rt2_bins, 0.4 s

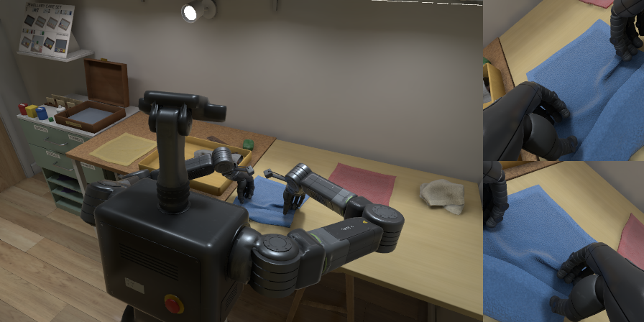R 552 -98 785, -14 10 -98, 98 18 -12, 28, tips 15 25 125, 21 67 126, 4 68 126, -12 68 122, -28 70 109. L 543 65 785, -14 -11 -98, -98 17 12, 29, tips 15 -24 125, 21 -67 125, 4 -68 125, -12 -68 122, -28 -68 109. Base. Camera -379 -359 1602, 76 36 -54, 43 -90 -1

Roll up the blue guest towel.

0 128 129 128 129 125 128 213 128 133 126 128 122 127 128 123 127 128 120 128 128 122 128 122 129 129 128 126 128 212 129 123 126 128 134 127 128 132 127 128 131 128 128 128 128 128 128 128
